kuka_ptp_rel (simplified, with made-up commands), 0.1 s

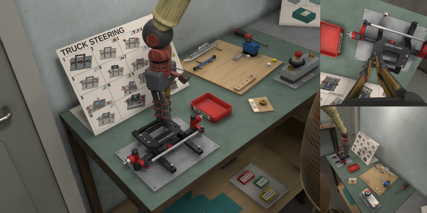R joints -37 31 39 81 0 29 13, 498 347 957, 0 -1 -100, -40 92 0, 12. Torso joints 415. Base. Camera -200 773 1621, 68 -40 -61, -55 -83 -7

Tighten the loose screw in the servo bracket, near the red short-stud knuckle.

PTP_REL {A1 0.00, A2 0.06, A3 0.00, A4 -0.03, A5 0.00, A6 0.02, A7 1.17}
